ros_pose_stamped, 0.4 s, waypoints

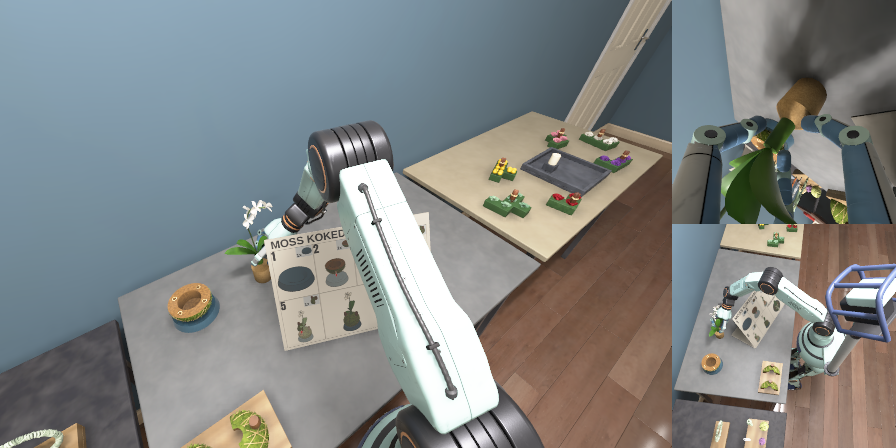R 604 -65 96, 34 54 -77, -94 21 -27, 46, tips 0 -31 147, 27 15 147, -27 15 147. Base. Camera 31 155 765, 54 -49 -68, -67 -74 0
pose: {position: {x: 0.6038, y: -0.0653, z: 0.0960}, orientation: {x: -0.623, y: 0.705, z: 0.098, w: 0.325}}
gripper: {position: 0.0460}
thumb: {thumb_x: 0.0000, thumb_y: -0.0314, thumb_z: 0.1467}
index: {index_x: 0.0268, index_y: 0.0152, index_z: 0.1468}
middle: {middle_x: -0.0266, middle_y: 0.0155, middle_z: 0.1467}
base: {forward: 0.0000, left: 0.0000, turn_left: 0.000}

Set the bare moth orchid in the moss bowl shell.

pose: {position: {x: 0.6052, y: -0.0638, z: 0.0960}, orientation: {x: -0.622, y: 0.705, z: 0.098, w: 0.326}}
gripper: {position: 0.0433}
thumb: {thumb_x: 0.0000, thumb_y: -0.0289, thumb_z: 0.1467}
index: {index_x: 0.0244, index_y: 0.0142, index_z: 0.1468}
middle: {middle_x: -0.0243, middle_y: 0.0140, middle_z: 0.1468}
base: {forward: -0.0007, left: 0.0000, turn_left: 0.000}
